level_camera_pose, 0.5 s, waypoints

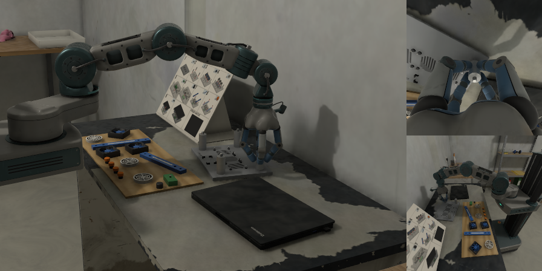R 177 586 1550, -1 100 -1, -3 -1 -100, 20, tips 0 -19 157, 20 0 157, 0 20 157, -19 0 157. Base. Camera 641, 0 32 95, 100 -1 0
R544646637499600499497499400020t500500500i500500500m500500500r500500500 B500500500

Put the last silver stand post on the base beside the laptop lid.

R544646638500600500412500452006t500510495i483499492m501483492r516499491
